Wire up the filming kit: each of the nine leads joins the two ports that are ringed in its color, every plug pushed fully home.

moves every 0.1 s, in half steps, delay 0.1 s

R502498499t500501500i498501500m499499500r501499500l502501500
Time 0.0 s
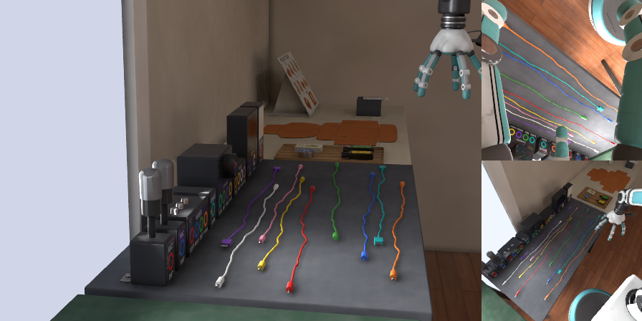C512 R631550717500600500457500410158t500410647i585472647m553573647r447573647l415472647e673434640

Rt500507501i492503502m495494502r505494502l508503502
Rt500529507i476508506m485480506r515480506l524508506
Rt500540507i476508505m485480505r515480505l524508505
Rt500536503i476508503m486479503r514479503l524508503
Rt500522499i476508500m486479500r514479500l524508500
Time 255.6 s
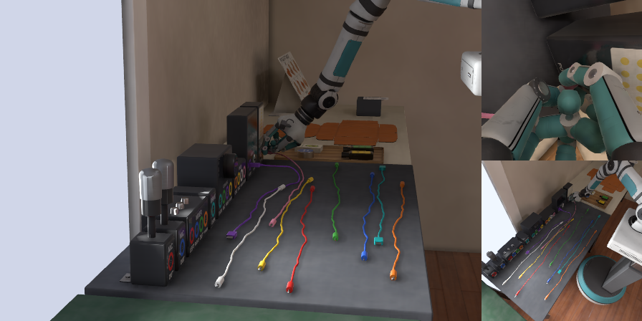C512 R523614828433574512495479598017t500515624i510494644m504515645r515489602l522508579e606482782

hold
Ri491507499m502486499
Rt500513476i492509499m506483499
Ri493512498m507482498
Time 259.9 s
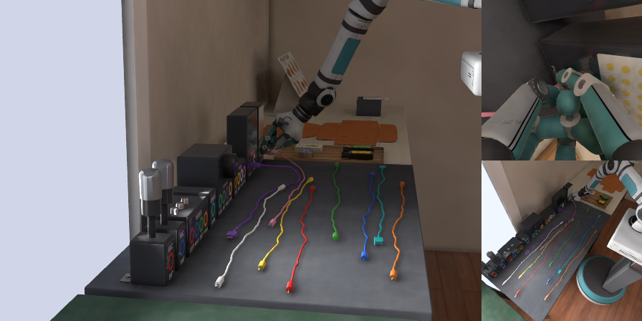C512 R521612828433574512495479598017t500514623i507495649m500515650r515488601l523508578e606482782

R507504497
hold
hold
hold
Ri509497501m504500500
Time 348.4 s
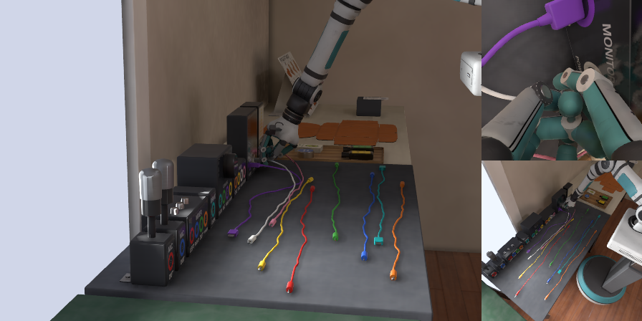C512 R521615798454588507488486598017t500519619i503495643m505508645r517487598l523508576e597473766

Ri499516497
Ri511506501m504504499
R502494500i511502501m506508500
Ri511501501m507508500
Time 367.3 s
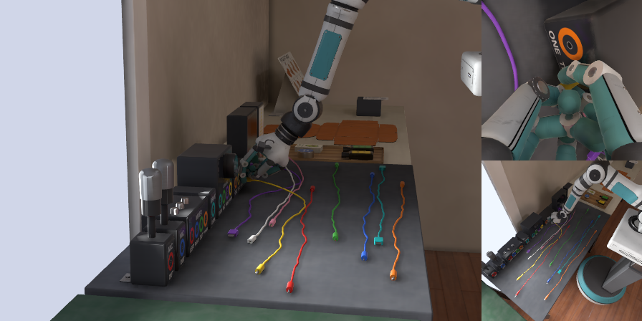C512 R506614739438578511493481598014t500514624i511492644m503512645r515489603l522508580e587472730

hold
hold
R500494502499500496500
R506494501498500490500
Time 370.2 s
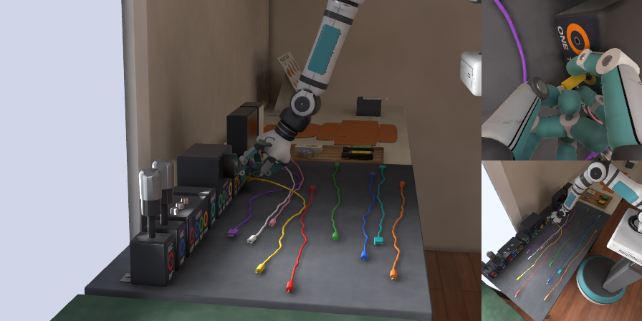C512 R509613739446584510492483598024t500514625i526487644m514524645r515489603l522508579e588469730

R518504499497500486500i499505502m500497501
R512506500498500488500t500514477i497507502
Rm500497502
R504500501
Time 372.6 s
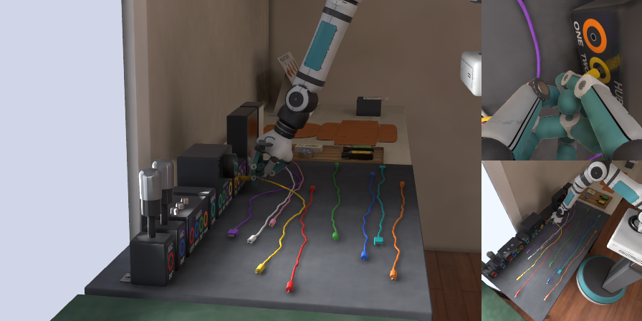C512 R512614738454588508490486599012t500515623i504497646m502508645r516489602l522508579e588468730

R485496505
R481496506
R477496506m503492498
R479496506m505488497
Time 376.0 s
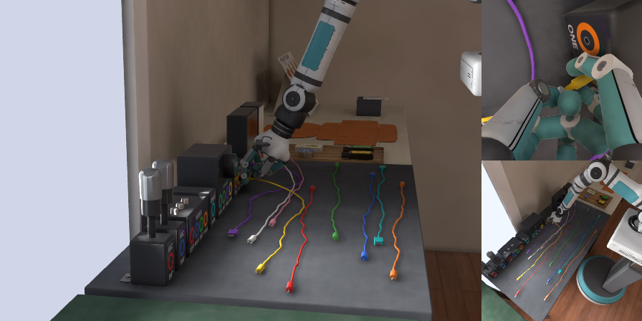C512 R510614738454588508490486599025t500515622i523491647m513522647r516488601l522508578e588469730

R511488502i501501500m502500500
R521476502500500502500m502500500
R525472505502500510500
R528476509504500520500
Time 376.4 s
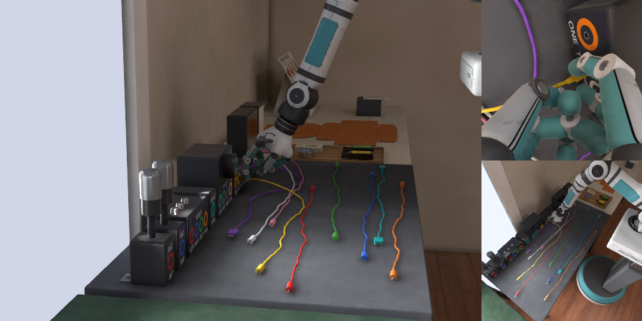C512 R513610739451587509491485598025t500515623i525492647m515521647r516488601l522508578e590465730

R527480511505500526500
R525484512505500526500
R521490512504500522500
R516492509503500518500
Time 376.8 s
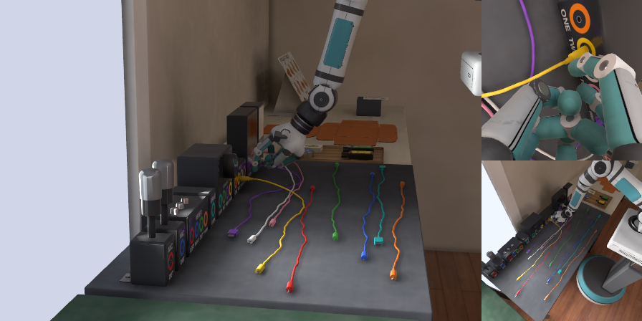C512 R517607741438578511493481598025t500515622i525492647m516521647r516488600l522508578e591462731

R509494506502500512500
hold
hold
hold
hold
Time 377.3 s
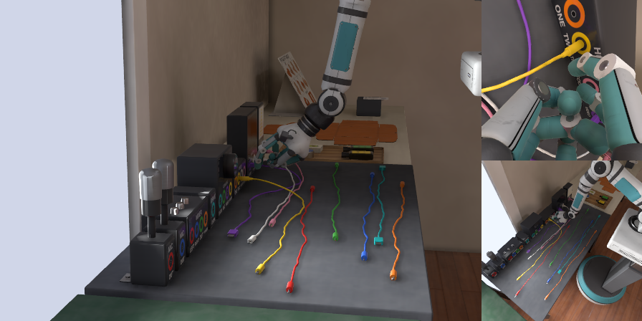C512 R519606742433573512495479598025t500516623i525492647m516521647r516488600l522508578e591463731

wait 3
Rt500492511r494498510
Rt500477518r493500512
Rt500480512r493501512
Rt500483505r496502510
Rt500484504r498502508
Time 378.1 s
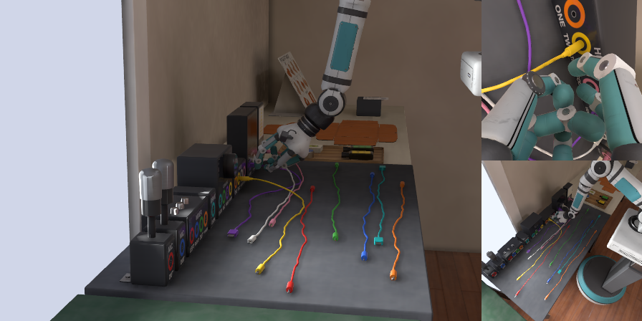C512 R519606742433573512495479598014t500496638i525492647m516521647r509489615l521508589e591463731

Rt500489502r499501507
Rr499502507
Rt500499499r498502507
Rt500497501r498503507
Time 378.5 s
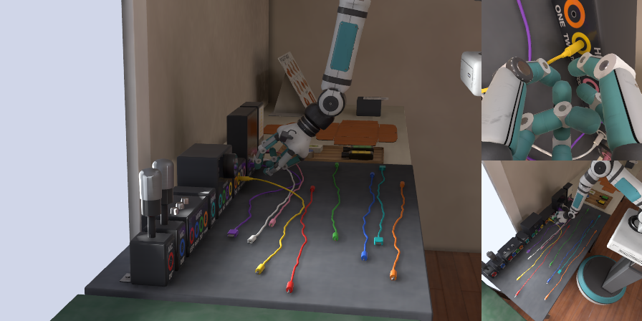C512 R519606742433573512495479598020t500484640i525492647m516521647r507491625l520507593e591463731

Rt500492506r498502505
Rt500493506
hold
R502498500
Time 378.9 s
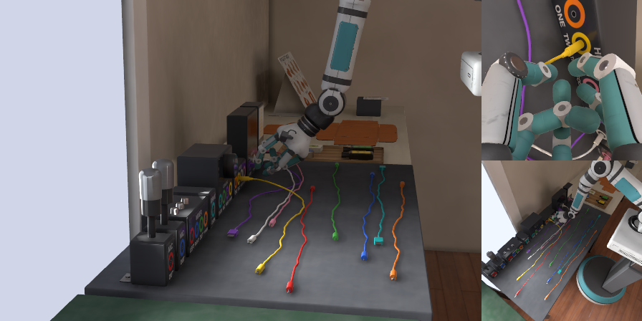C512 R519606742433573512495479598023t500476646i525492647m516521647r505493631l520507593e591463731

R505498493500496500500
R507498484500488500500
R511496473500480500500
R516496466498472500500
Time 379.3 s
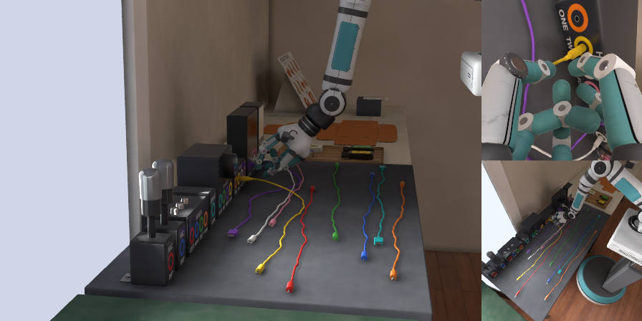C512 R519606739433573510491479597023t500476646i525492647m516521647r505493631l520507593e591463731

R516496458498466500500
R518496456500464500500
R518494454500464502500
R515494452498464502500
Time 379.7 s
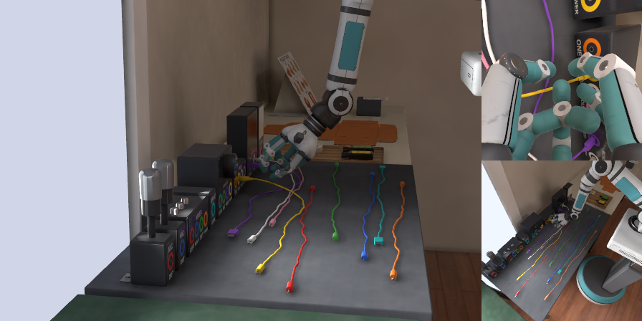C512 R523606729432573492465478591023t500476646i525492647m516521647r505493631l520507593e591461732

R515496452498464500500
R513496453498462500500
R511496453498462500500
R510496455500464500500
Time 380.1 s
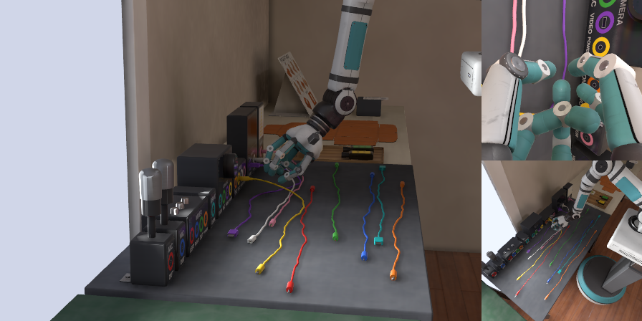C512 R525605719436573475445479580023t500476646i525492647m516521647r505493631l520507593e592461732

R506498454500464500500
R504498455498462500500
R502500455498462500500
R499500453498464500500
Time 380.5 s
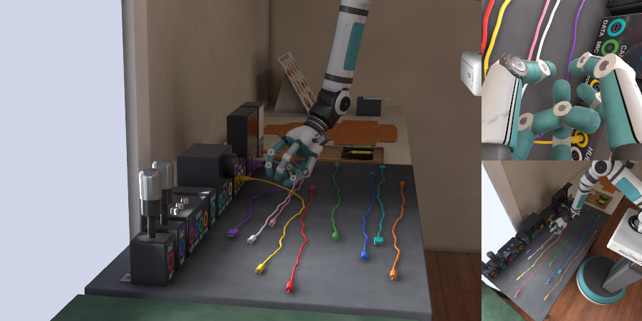C512 R526605707447573457423479560023t500476646i525492647m516521647r505493631l520507593e591463731

R497502452500464500500
R495502454500464500500
R493500454498464500500
R491502455498462500500
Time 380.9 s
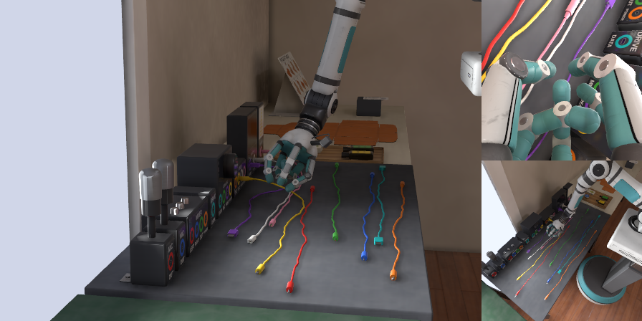C512 R526606697458573445411479540023t500476646i525492647m516521647r505493631l520507593e589465729

R489502453498462500500
R489502453500464500500
R491502455500466500500
R493502461498470500500
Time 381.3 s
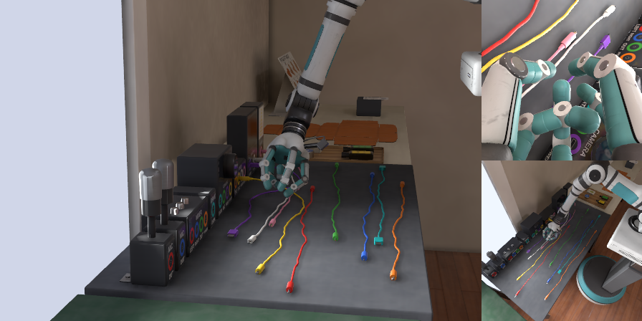C512 R523607685477572435403479511023t500476646i525492647m516521647r505493631l520507593e586472725

R494500471498478500500
R496500480500484500500
R500498490
R502498500500498502500
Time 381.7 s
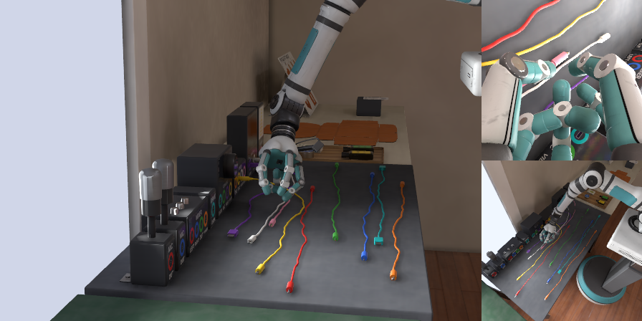C512 R522607679488572432402479496023t500476646i525492647m516521647r505493631l520507593e585476723

hold
hold
Rt500510500r504495490
Rt500523494r507491485
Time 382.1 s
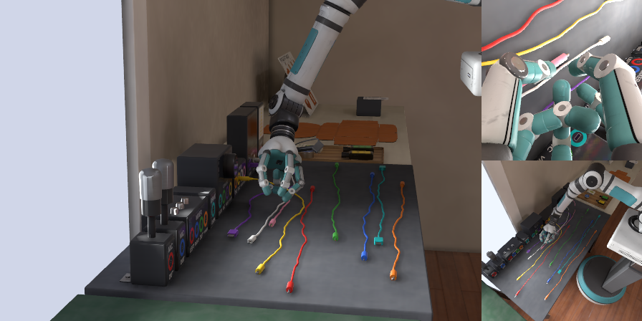C512 R522607679487572432402479495023t500476646i525492647m516521647r505493631l520507593e585476723

Rt500531481r507491484
Rt500533470r505493486
Rt500529468r502494487
Rt500524472r500494488
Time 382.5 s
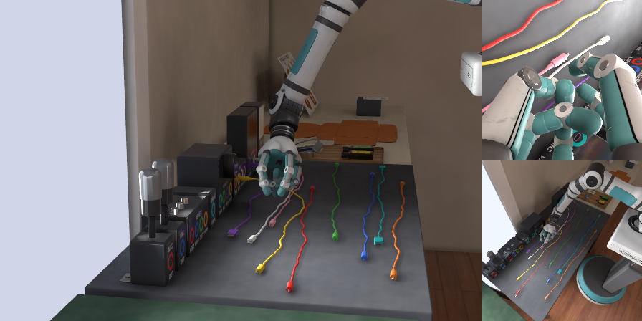C512 R522607679487572432402479495015t500502635i525492647m516521647r513488617l521507590e585476723

Rt500522469r499494488
Rr499493487
Rt500519474r499493487
Rt500518474r499493486
Rr499493486
Rt500518473r499493485
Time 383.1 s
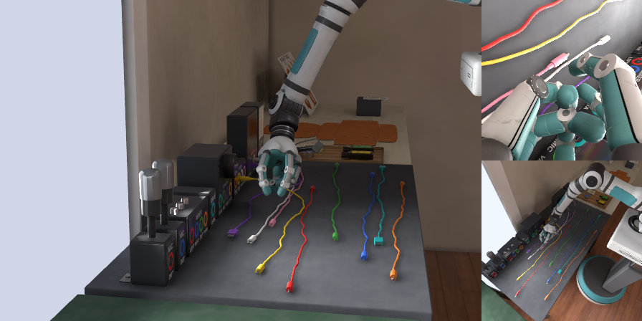C512 R522607679487572432402479496020t500511629i525492647m516521647r513490610l521508585e585476723

Rt500517472r499493485
R502504502504500499500t500517471r499492485
R504510501510500498500r499492485
R506518501518502497500t500517474
R508524500524502496500t500517475
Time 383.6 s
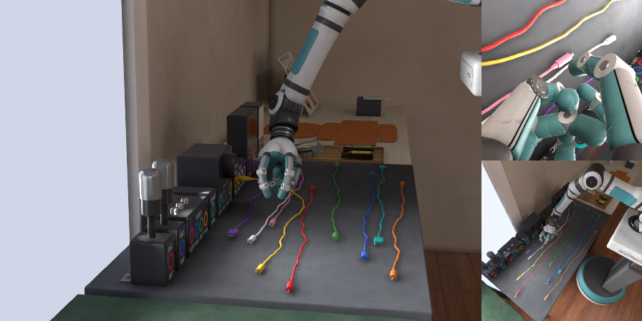C512 R522609679488576436402480495020t500511627i525492647m516521647r513490607l521508583e585476722

R508526500526502495500
R507528503526502495500t500517474
R507528503520502496500t500517473
R504528501512502498500t500517472
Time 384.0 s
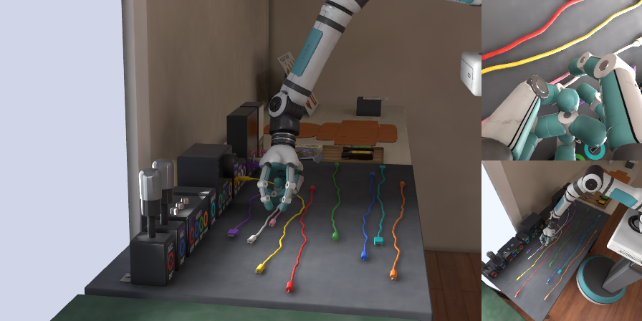C512 R524617680490587452401485493020t500512628i525492647m516521647r513491607l521508583e585476716

R502526502
R500522502t500516475
R496512503
R491502504
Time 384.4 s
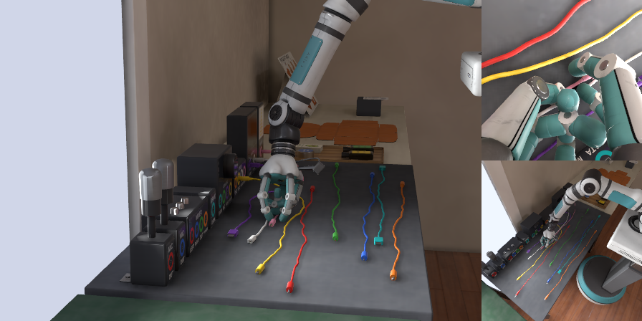C512 R524622680491588454401486493020t500512627i525491647m516521647r513490607l521508583e584480715

R487502505i500501499
R486500503t500516473i499502498
R495498495496500501500t500516472i498503498m499501500
R505496485488500502500i498502499m498503501
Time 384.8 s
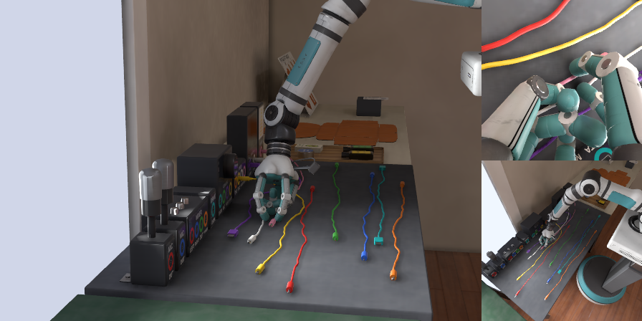C512 R521622680491588453401486493020t500512627i525492646m516520646r513490607l521508583e584482715

R508494476481500506500t500516475i499500500m498504501
R503492473477500506500i500499501m500502501r499493487
R499492474477500506500m501499500
R496496478478500504500
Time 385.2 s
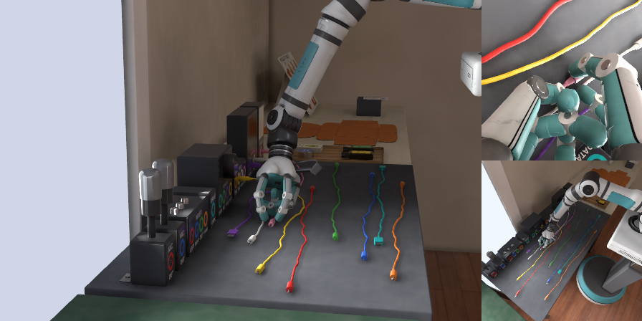C512 R521621674488580441402482495021t500512627i525493646m514523647r513490606l521508583e583484716

R497506486482500503500t500516474
R500512492t500516473
R502508498496500503500
Rt500516475
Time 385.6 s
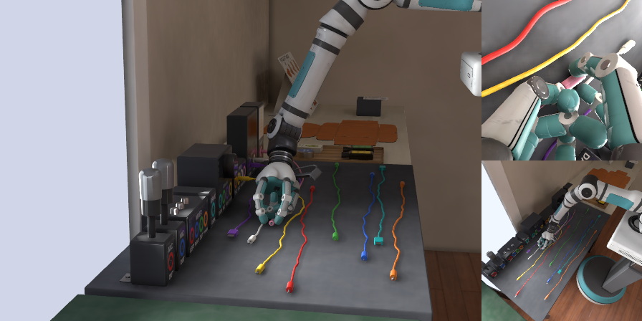C512 R520622671486573434402479497021t500512626i525492646m515522647r513490606l522508582e582489717

R504500501
hold
hold
Rt500516474
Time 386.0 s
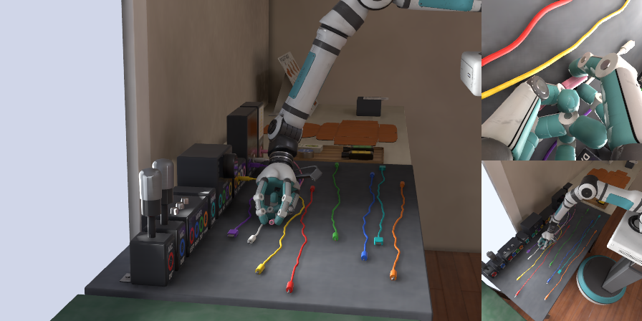C512 R521622671486573433402479497021t500512627i525492646m515522647r514490606l522508582e582489717

Rt500516473
hold
Rt500516476
Ri490503500m494491500
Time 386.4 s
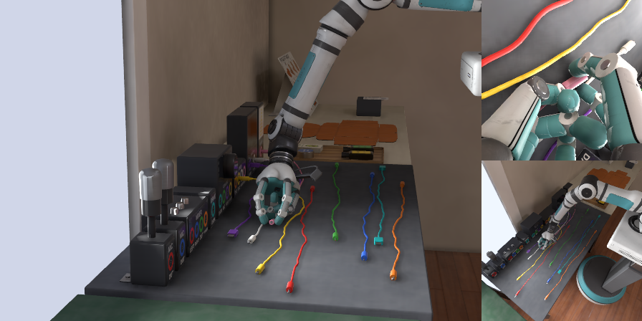C512 R521622671486573434402479497021t500512627i525492646m515522647r514490605l522508582e582489717

hold
Rt500516475
Rt500516474i489504498m495493498
Rt500515473i487505496m494490495
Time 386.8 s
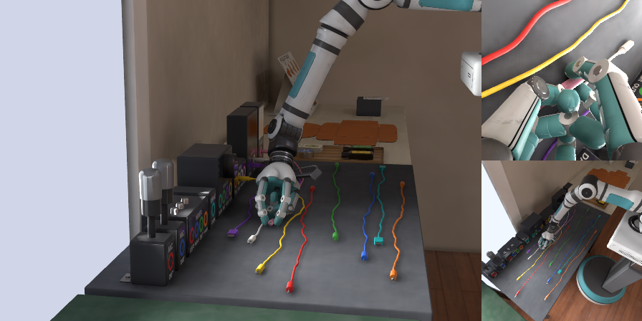C512 R521622671486573433402479497017t500513627i519493648m511517649r514490606l522508582e582489717

Ri485506494m492486493
Rt500515476i483508491m492485491
Ri483509489m493484490
Ri485511490m495483490
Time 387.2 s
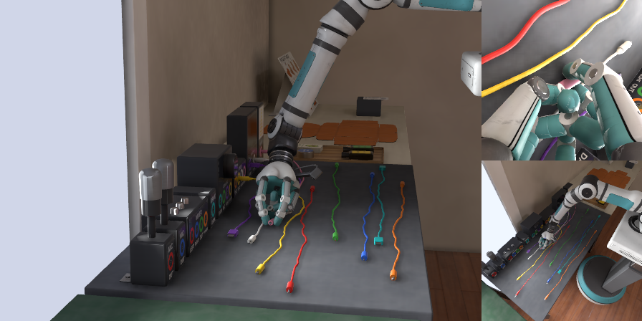C512 R520621671486573433402479497014t500512626i517493649m508514647r514490605l522508582e582489717

Rt500515475i487512490m497483490
Rt500515474i489513491m499483491
Ri490515491m501483491
Rt500517471i490516490m503482492
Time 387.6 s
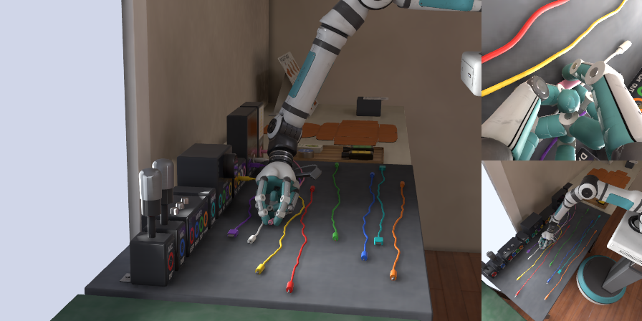C512 R520622671486573433402478497014t500512626i516493647m508513646r514490605l522508582e582489717

Rt500521470i489518490m504482493
R505496503500502498500i488519489m504481494
R507476505500506498500
R505456507500512500500i498502500m500499500
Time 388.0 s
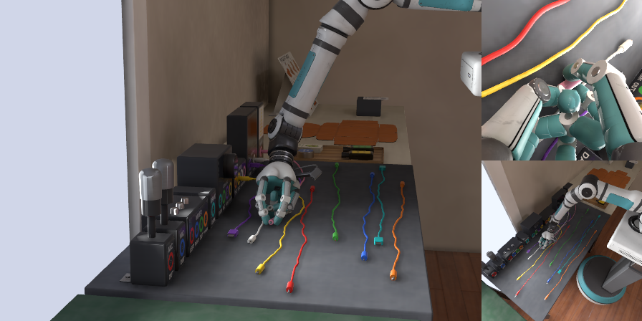C512 R521620671485573433402480499016t500514627i516493647m509514647r514491605l522508581e582487717

R506444511500518502500i498504500m501498499
R512444520502522500500i497505500m501497498
R514446532502526500500i496507498m502494497
R514448544500532500500i495509496m502491496
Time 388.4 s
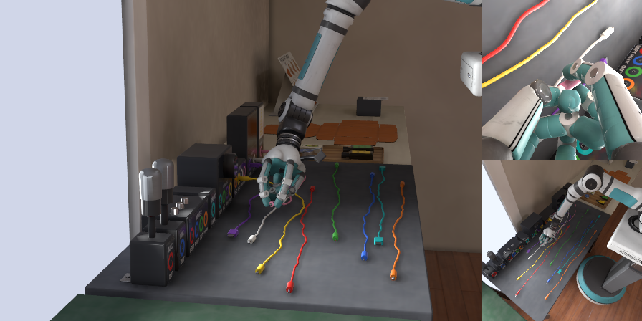C512 R522609676474573437403479515017t500515627i516493648m509516647r514491605l522508581e586472718

R517450556500534500500i495510495m502488495
R519452566502536498500
R518456572502536498500
R518460572502536498500
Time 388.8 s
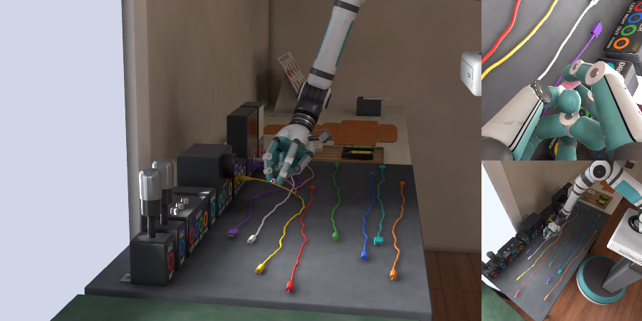C512 R525599689459574447411480540017t500515627i516493647m509515646r514491605l522509581e592459723

R516464574502536500500
R517468576502538500500
R517476576502538498500
R513482577502536498500
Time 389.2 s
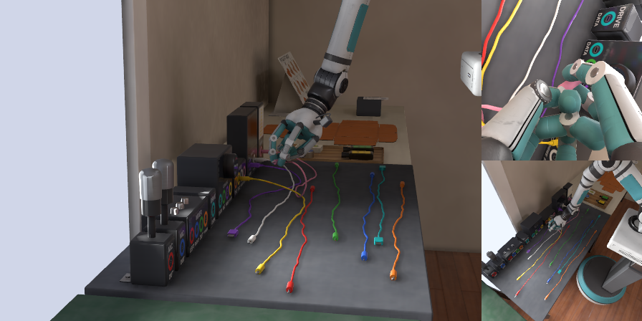C512 R528592706447575461425480563017t500515627i516493647m509515646r514491605l522509581e598450728

R511490577504536497500
R508496576502538498500
R508504574502538498500
R506510576502536498500
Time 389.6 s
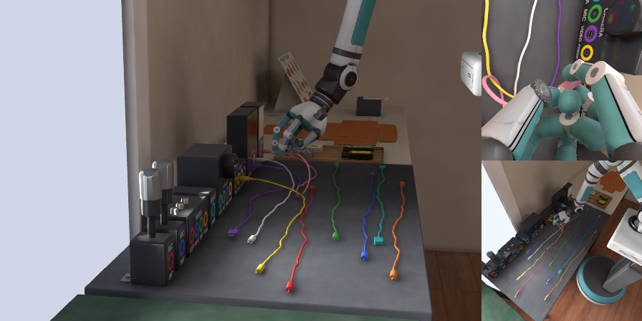C512 R529591721440576475442481579017t500515627i516493647m509515646r514491605l522509581e600448732

R506516576502536498500
R503522579502538498500
R500526577502538498500
R498530576502536498500
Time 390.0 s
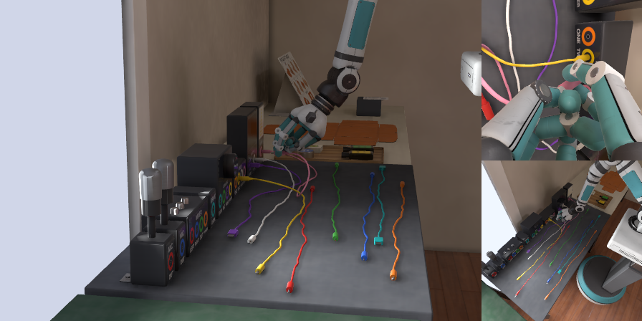C512 R530597740438578495469481593017t500515627i516493647m509515646r514491605l522509581e599451738

R494536574502536498500
R486540568500532500500
R478542553500524500500
R470542534502514500500
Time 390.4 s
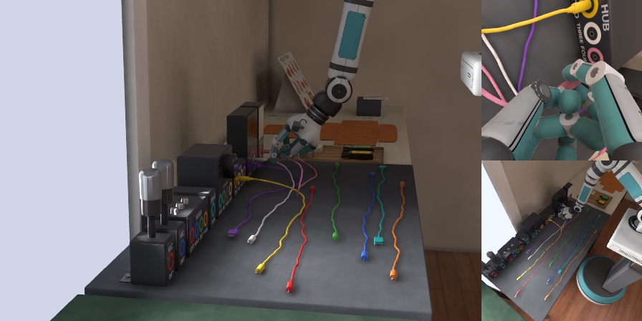C512 R526606755439579509491482598018t500515627i516493647m509515646r515491605l522509581e594459742

R469538518
R477528506500502500500
R490512502
hold
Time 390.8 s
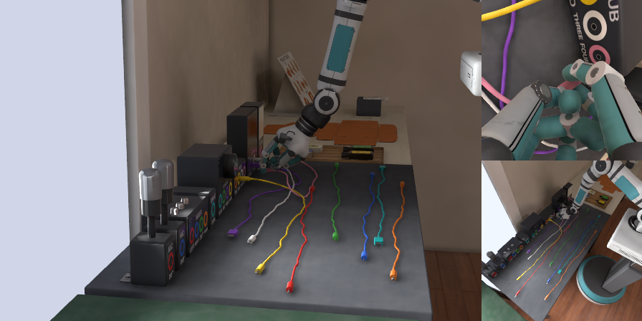C512 R521612757440579511494481598018t500516626i516493647m509515646r515491604l522509581e591465743

hold
hold
R489500504500500498500
R475504507499500496500
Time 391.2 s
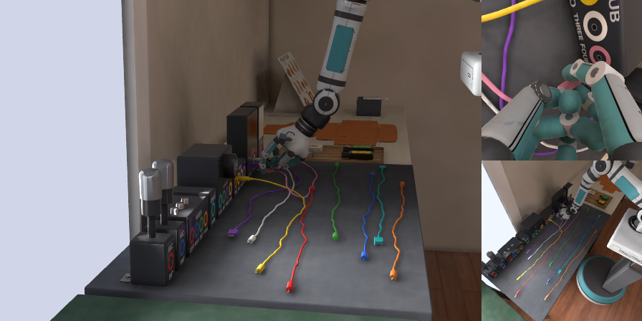C512 R521612757440579511493481598018t500516626i516493647m509515646r515491604l522509581e591466743

R471506506499500496500
R472506505499500496500
R480502504
R489498504
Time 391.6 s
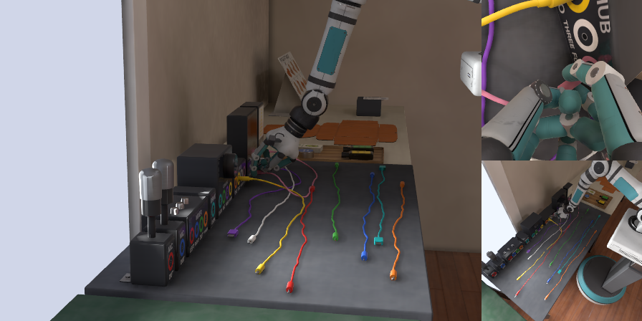C512 R514614758442581511493482598018t500516626i516493647m509515646r515491604l522509581e589469742

R494498503
R496498503
R496496501
hold
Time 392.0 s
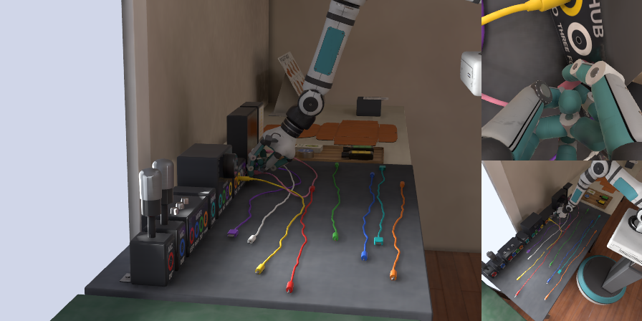C512 R512614758442581511493482598018t500516626i516493647m509515646r515491604l522509580e589470742

R498498502
R499500504
R496498503i500502499m501497500
R494496501i500504499m501496501
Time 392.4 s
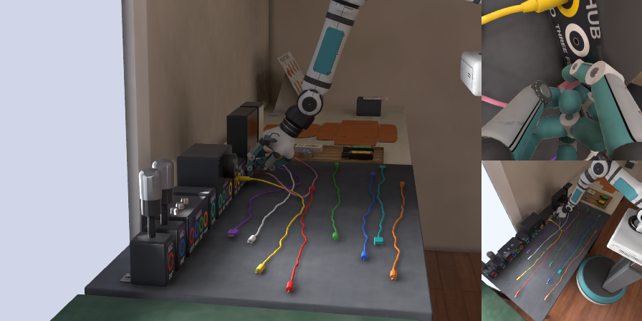C512 R512614759442581511493482598018t500516626i515493647m509515646r515490604l522508580e589470743

R490494502i500506499m503494502
R488494502i500509499m505493502
Ri500512499m508492501
Ri500514499m512492499
